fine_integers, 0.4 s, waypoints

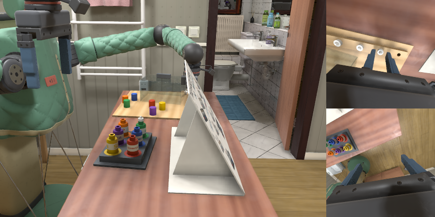R 557 -684 318, 0 0 -100, 0 -100 0, 110. L 771 22 50, 0 0 -100, 9 -100 0, 29. Camera 882 -1206 453, -18 93 -34, 98 19 1
55708,-68396,31802,-31399,-6,34,11000,77115,2223,5033,-31346,-1407,61,2946

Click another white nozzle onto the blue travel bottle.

55708,-68426,31791,-31399,-10,29,11000,77027,2223,3379,-31342,-1403,66,2946
